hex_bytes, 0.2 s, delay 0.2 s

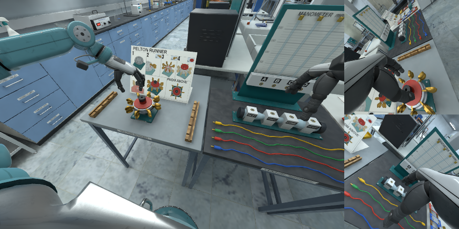R 354 219 250, 0 100 0, 34 0 94, 96, tips 15 -12 123, 21 106 124, 4 106 125. L -177 300 430, 0 100 0, -98 0 -21, 59, tips 15 -10 125, 21 -84 126, 4 -84 125. Base. Camera 1366, 0 74 68, 100 0 0

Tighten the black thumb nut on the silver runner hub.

800800800800800800000800800800800800800800800800800800800800800800611800800800800800800800800800800800800
